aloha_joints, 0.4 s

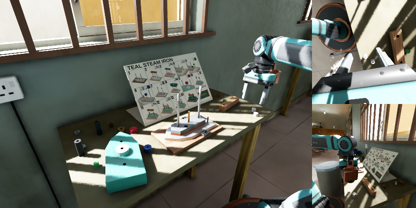R joints 24 -26 117 6 93 58, 355 -104 104, -3 13 -99, 99 15 -1, 70. Camera -101 584 448, 82 -37 -44, -43 -90 -5
[0.418, -0.456, 2.044, 0.109, 1.630, 1.008, 0.64]

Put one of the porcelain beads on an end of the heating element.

[0.548, -0.417, 2.087, 0.104, 1.561, 0.867, 0.64]
